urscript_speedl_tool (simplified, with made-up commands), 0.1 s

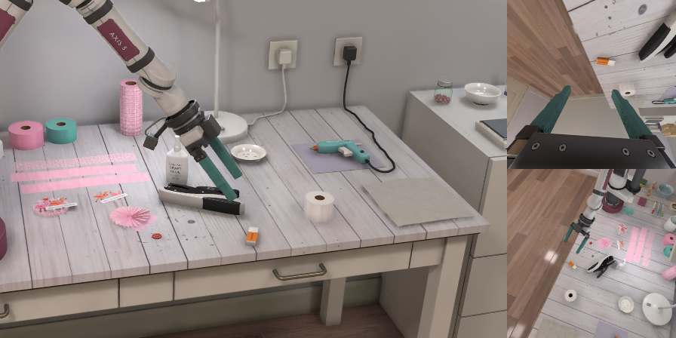R 2 746 1406, 59 80 -6, 9 0 100, 80. Camera 889, 2 45 89, 100 -5 0

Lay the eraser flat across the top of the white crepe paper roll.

speedl(in_tool([-0.008, 0.063, 0.066, 0.04, -0.15, 0.01]), a=5)
rq_move(0)
